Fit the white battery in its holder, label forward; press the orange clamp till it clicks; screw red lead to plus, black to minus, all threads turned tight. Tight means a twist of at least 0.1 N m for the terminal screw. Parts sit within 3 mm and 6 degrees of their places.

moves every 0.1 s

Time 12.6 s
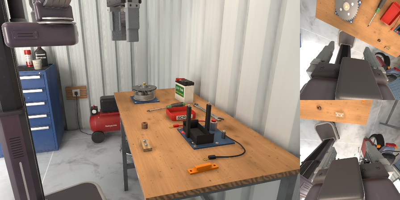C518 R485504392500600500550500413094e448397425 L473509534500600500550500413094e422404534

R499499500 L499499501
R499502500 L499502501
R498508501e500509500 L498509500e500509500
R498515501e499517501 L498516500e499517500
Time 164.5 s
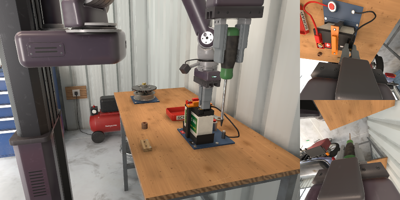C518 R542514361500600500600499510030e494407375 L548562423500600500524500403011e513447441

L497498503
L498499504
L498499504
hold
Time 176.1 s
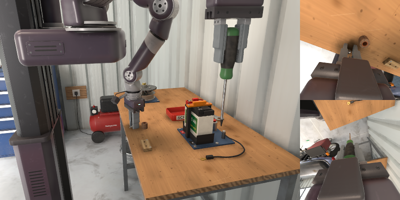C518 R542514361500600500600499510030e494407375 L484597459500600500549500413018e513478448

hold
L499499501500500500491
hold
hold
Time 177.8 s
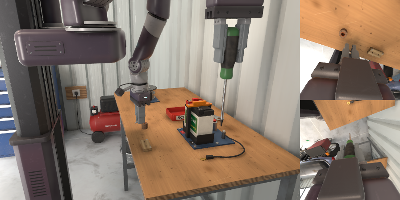C518 R542514361500600500600500510030e494407375 L492586444500600501541501409010e509463436

L524500458499508500500
L524500459499508500500
L523501460500508500500
L523502461500507500500
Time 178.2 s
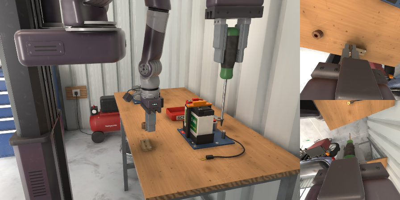C518 R542514361501600500600499510030e494407375 L501586429500600501532501405010e504460427

L521504463499507500500
L517507472499505500500
L510509483500503500500
L504507493
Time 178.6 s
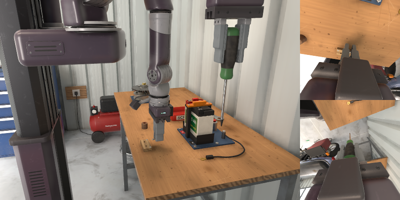C518 R542514361501600500600499510030e494407375 L509590417499600501524501403010e502463423

L501502498499501499500
hold
hold
hold
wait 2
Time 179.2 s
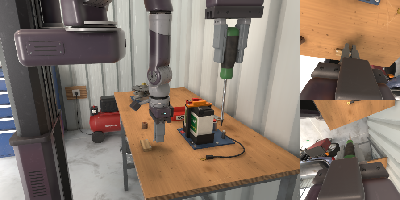C518 R542514361500600500600499510030e494407375 L509590416500600500524500403010e502464422

hold
L498507501
L497514501
L497514501
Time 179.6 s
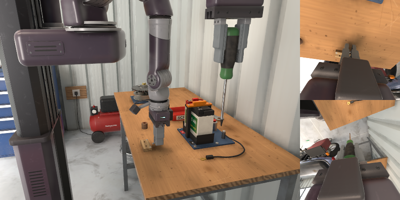C518 R542514361501600500600499510030e494407375 L508594417500600500524500403010e502467422

L498510500
L497505500
L496501500
L496499500
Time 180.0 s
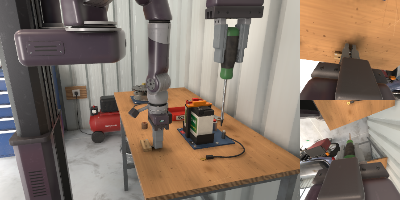C518 R542514361500600500600500510030e494407375 L507596416500600500524500403010e502469422

L496499500
L497498500
L497497500
L497497500500500500497e501497497
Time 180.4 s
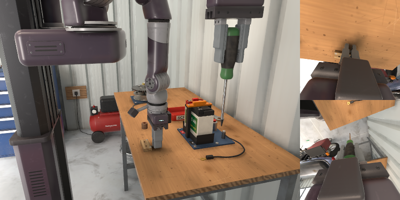C518 R542514362500600500600500510030e494407375 L507595416500600500524500403010e501469421

Re501500499 L497496500500500500507e502497496
L496497501
L496497501
L496497501
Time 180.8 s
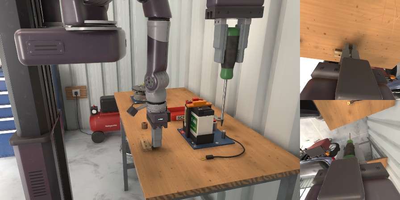C518 R542514361500600500600500510030e494407375 L506594416500600500524500403010e502468420

L496497500
L496498500
L496498500
L495498500
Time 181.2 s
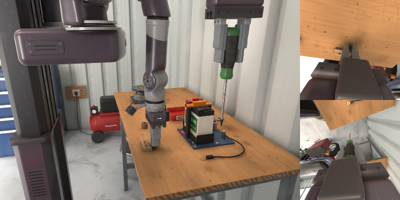C518 R542514361500600500600499510030e494407375 L505593416500600500524500403010e501467420

L495498500
hold
L497499501
hold
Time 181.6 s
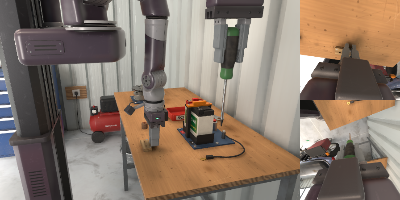C518 R542514361500600500600499510030e494407375 L504593415500600500524500403010e500466419

hold
L500498501
L501497501
L501493501
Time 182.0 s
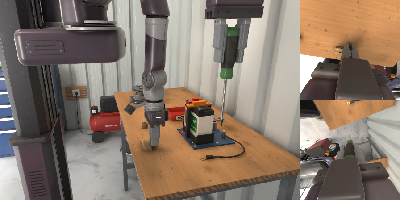C518 R542514361501600500600499510030e494407375 L505593416500600500524500403010e501466420

L499490501
L496492500
L493496499
L491497498
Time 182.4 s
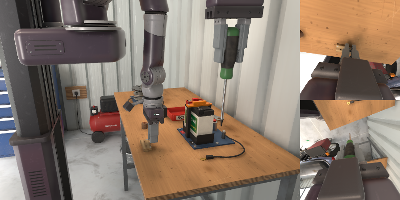C518 R542514361500600500600500510030e494407375 L503590415500600500524500403010e500463419

L491497498
hold
hold
hold
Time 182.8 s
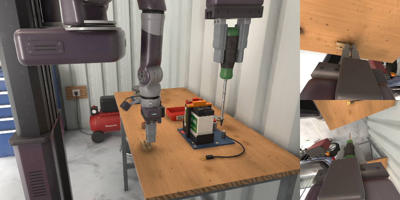C518 R542514361501600500600499510030e494407375 L501589415500600500524500403010e498463418

hold
hold
L494502499
L490504498
L492504498
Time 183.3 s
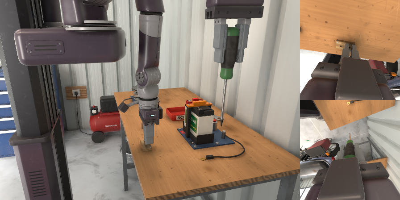C518 R542514361500600500600500510030e494407375 L499591414500600500524500403010e497464417

L498503500
L500502501
L501502501
L500502501
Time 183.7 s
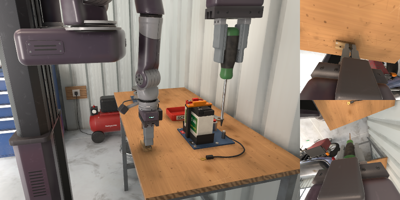C518 R542514361501600500600499510030e494407375 L499592414500600500524500403010e497465417

L499502501
L499501501
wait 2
L499500501
hold
L499500501
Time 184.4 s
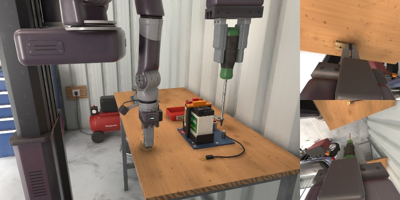C518 R542514361501600500600499510030e494407375 L499593414500600500524500403010e497466417

hold
hold
L499500500
L499501500
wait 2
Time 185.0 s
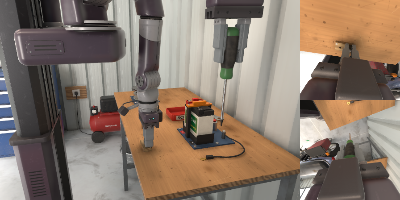C518 R542514361501600500600499510030e494407375 L499593414500600500524500403010e497466417

hold
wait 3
L499496501
L500492501
L503490502
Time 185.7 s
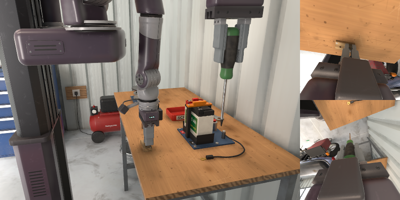C518 R542514361501600500600499510030e494407375 L500591414500600500524500403010e497465417

L505491503
L504494502
hold
hold
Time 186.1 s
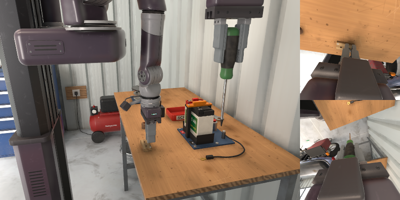C518 R542514361500600500600499510030e494407375 L501589415500600500524500403010e498463418

hold
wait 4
L496502499
L493504498
L494504499
